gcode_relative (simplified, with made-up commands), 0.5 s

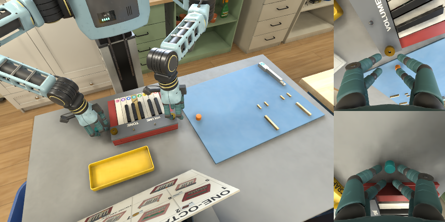R 432 -227 19, 4 20 -98, -98 20 0, 31, tips 18 -23 131, 19 24 131, -19 15 129, -19 -15 129. L 552 44 92, 10 14 -99, -83 56 0, 32, tips 18 24 131, 19 -24 131, -19 -24 131, -19 24 131. Base. Camera 922 -153 630, -57 24 -79, 45 89 -5

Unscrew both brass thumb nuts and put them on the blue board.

T1 G91 G1 X11.0 Y5.3 Z61.1 A-0.4 B0.1 C-10.3 S32.1
T1 M100 (thumb) 0.0 2.2 0.3
T1 M100 (index) 0.0 -4.6 0.4
T1 M100 (middle) 0.0 2.4 0.7
T1 M100 (ring) 0.0 -2.6 0.7
T2 G91 G1 X0.0 Y0.0 Z0.0 A0.0 B0.0 C0.0 S31.8
